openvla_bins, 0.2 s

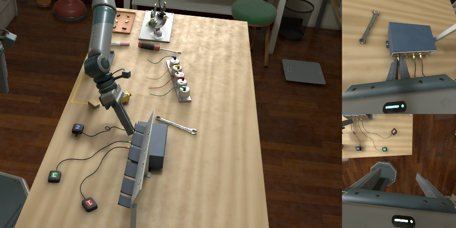R -458 -28 1171, -8 78 63, -27 59 -76, 128. L -145 59 1672, 42 86 29, -5 34 -94, 7. Camera 1136, 8 -78 -63

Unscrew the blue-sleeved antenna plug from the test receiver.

128 128 128 128 128 128 255 128 128 128 106 126 129 1
